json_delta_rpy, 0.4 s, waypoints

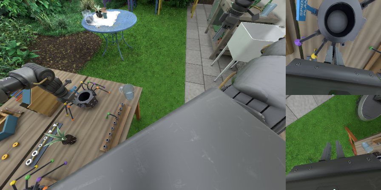R 395 -704 426, 12 7 -99, -54 84 0, 16. L 623 213 125, -1 -1 -100, -76 -65 1, 7. Base. Camera 110 -36 718, 46 -28 -84, -51 -86 0

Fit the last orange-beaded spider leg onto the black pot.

{"right": {"position": {"x": 0.0, "y": 0.2, "z": 0.1}}, "left": {"position": {"x": -0.3, "y": -0.3, "z": -20.4}, "rotation": {"roll": 0.0, "pitch": -0.1, "yaw": 0.0}, "grip": 0.00}, "base": {"forward": -0.3, "left": 0.0, "turn_left": 0.0}}
